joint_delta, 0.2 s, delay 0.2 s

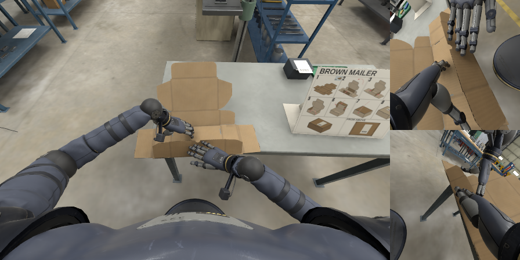R joints -5 35 -42 130 21 -58 1, 316 -55 821, 7 8 -99, 61 78 10, 30, tips 56 104 74, 27 144 97, 4 154 102, -15 144 99, -41 125 82. L joints 37 33 -58 101 56 -75 -23, 446 96 823, -5 25 -97, -23 94 26, 96, tips 16 37 107, 21 -129 107, 0 -130 109, -13 -131 104, -31 -125 83. Torso joints 744. Base. Head 0 59. Camera 115 0 1440, 52 0 -85, 0 -100 0

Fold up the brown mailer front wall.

R516492499463515511493500t501500500i499500499r493500499l502498503 L508488486480495477501500t499500500i500500500m505507504r501500500l500500500 B500500500 E500500
